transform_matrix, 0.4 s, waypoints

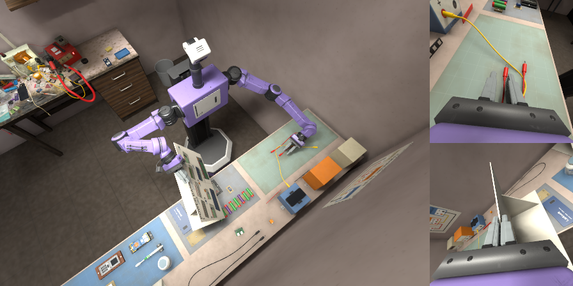R 486 -369 390, 81 9 -58, -27 -82 -50, 7. L 615 290 34, 2 -81 -59, -100 -3 0, 23. Base. Camera 814 -381 1363, -37 22 -90, 59 80 -5
right matrix: 0.519 -0.271 0.811 0.486 -0.562 -0.823 0.085 -0.369 0.644 -0.500 -0.579 0.390; gripper: 0.007
left matrix: 0.019 -1.000 0.024 0.615 -0.588 -0.031 -0.808 0.290 0.808 0.001 -0.589 0.034; gripper: 0.023
base: 0.000 0.000 0.000

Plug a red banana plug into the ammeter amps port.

right matrix: 0.517 -0.269 0.812 0.485 -0.564 -0.821 0.087 -0.369 0.644 -0.503 -0.577 0.391; gripper: 0.000
left matrix: -0.152 -0.965 -0.212 0.568 -0.564 0.261 -0.783 0.286 0.811 0.000 -0.585 0.064
